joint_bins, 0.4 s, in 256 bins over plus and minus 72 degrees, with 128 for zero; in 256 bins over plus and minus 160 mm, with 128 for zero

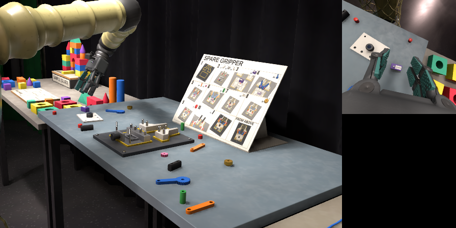R joints 100 -11 67 62 -38 -89 -119, 643 327 100, -55 -3 -83, -4 100 0, 56. Torso joints 616. Base. Camera -122 -1125 408, 63 73 -25, 76 -65 2

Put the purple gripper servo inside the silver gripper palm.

125 126 126 125 128 128 126 129 128 128 128 128
